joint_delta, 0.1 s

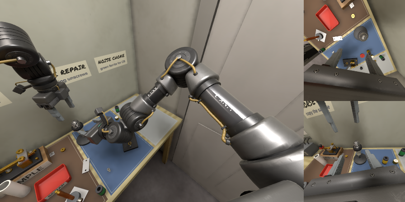R joints 105 -6 -124 112 -1 -54 -55, 493 195 218, 58 74 -34, 79 -61 0, 64. L joints 131 28 -130 96 -68 33 -130, 548 277 282, 0 0 -100, 98 -21 0, 72. Torso joints 733. Base. Head -13 40. Camera 133 -20 620, 75 -18 -64, -23 -97 0

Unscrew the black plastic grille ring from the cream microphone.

R503498504509493491504500 L507506504515498497508500 B539500500
